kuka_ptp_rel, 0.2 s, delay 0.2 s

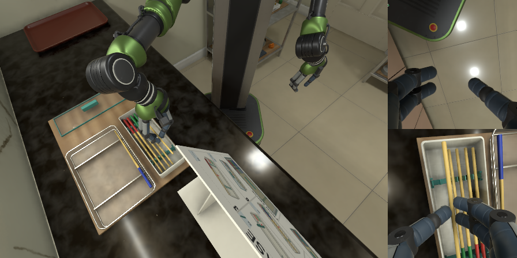R joints 17 9 84 25 -110 36, 517 -303 281, 26 -5 -96, 59 -78 20, 2, tips 0 -9 145, 12 9 147, -12 10 147. L joints -12 -29 85 -34 -82 -46, 173 264 109, 0 1 -100, -34 94 1, 40, tips 0 29 146, 12 -28 147, -12 -28 147. Torso joints 807. Base. Camera 780 -157 773, -50 -7 -86, -3 100 -6

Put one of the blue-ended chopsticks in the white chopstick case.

R: PTP_REL {A1 0.05, A2 0.03, A3 -0.36, A4 -0.06, A5 0.28, A6 -0.19}
R: GRIP(0.0)
R: SET_thumb({thumb_x 0.0, thumb_y -3.0, thumb_z 1.0})
R: SET_index({index_x 0.0, index_y 2.1, index_z 0.7})
R: SET_middle({middle_x 0.0, middle_y 2.0, middle_z 1.0})
L: GRIP(39.9)
